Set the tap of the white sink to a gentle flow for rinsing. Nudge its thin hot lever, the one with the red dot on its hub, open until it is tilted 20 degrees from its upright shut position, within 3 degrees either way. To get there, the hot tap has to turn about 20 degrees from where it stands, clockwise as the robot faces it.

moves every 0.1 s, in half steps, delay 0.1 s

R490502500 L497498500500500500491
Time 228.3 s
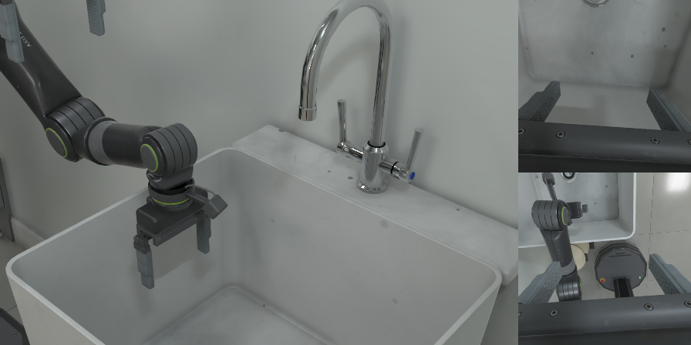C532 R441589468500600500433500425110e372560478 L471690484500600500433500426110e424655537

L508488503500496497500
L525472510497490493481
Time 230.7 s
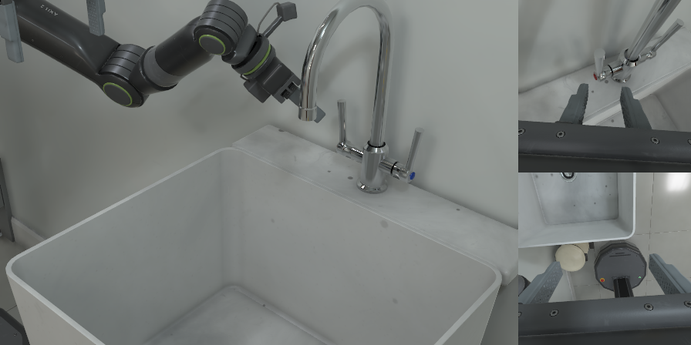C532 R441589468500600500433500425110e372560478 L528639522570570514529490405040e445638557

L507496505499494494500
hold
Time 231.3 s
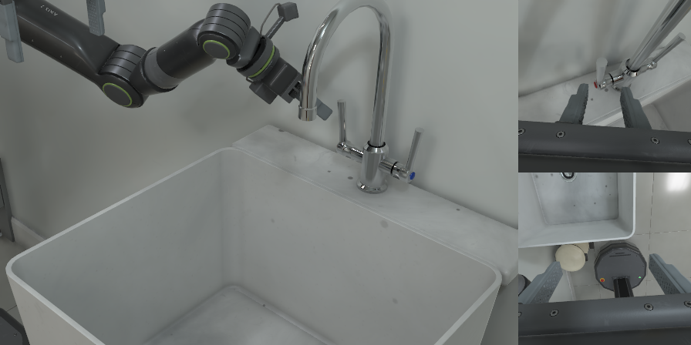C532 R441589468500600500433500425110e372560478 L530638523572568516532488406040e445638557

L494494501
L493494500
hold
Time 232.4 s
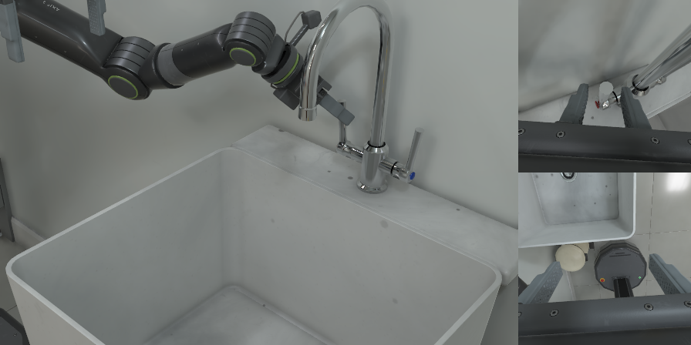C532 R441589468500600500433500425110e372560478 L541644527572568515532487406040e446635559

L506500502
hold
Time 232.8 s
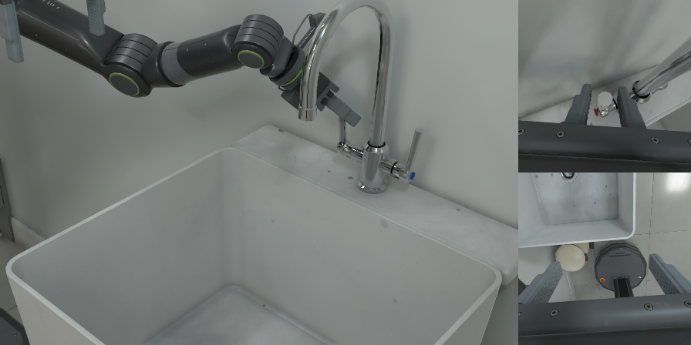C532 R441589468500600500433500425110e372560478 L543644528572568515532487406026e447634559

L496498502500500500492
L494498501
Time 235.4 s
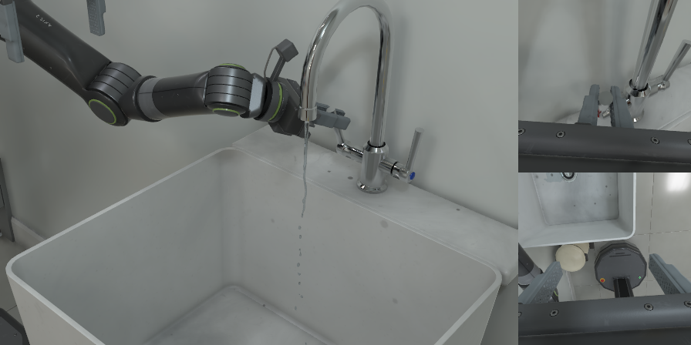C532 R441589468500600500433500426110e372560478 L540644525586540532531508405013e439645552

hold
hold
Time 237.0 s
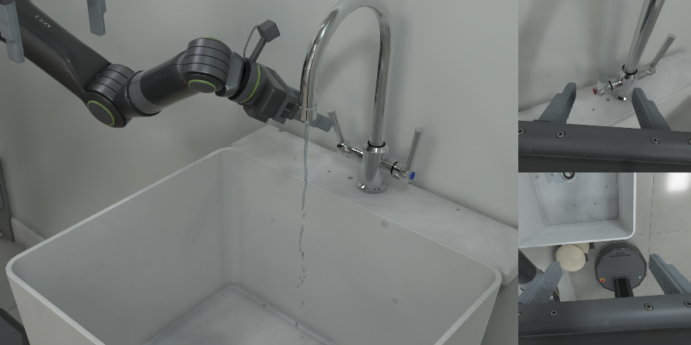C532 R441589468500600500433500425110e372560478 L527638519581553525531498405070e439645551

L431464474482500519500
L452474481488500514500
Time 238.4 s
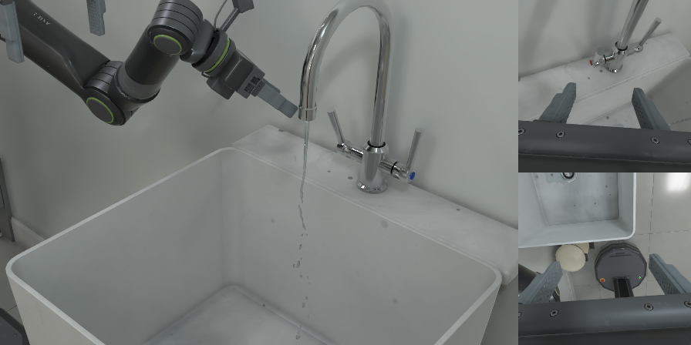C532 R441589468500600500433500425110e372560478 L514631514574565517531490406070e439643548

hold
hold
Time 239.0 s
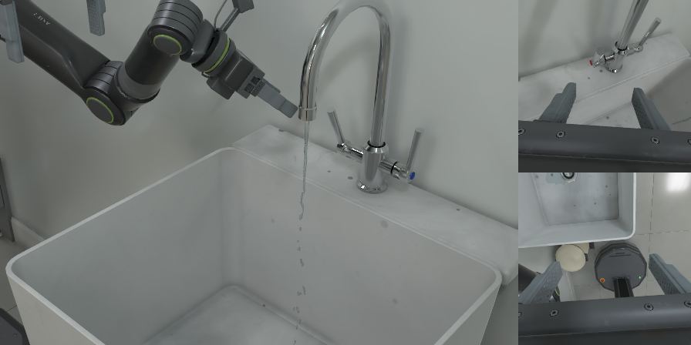C532 R441589468500600500433500425110e372560478 L514631514574565517531490406070e439643548

hold
hold
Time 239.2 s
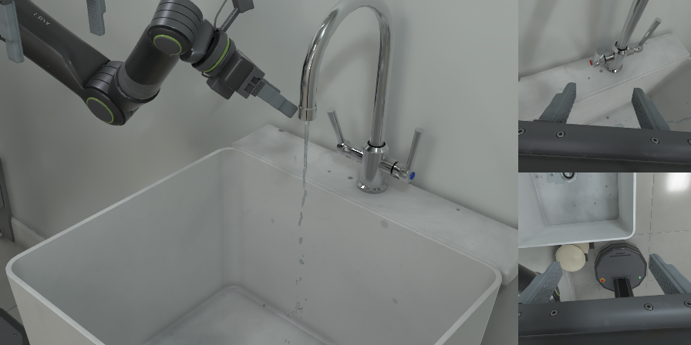C532 R441589468500600500433500425110e372560478 L514631514574565517531490406070e439643548

hold
hold
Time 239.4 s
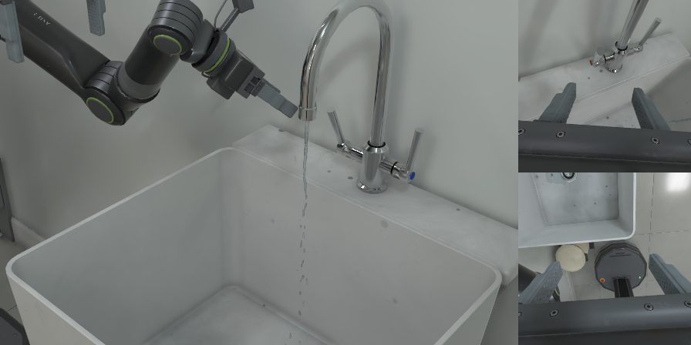C532 R441589468500600500433500425110e372560478 L514631514574565517531490406070e439643548

done
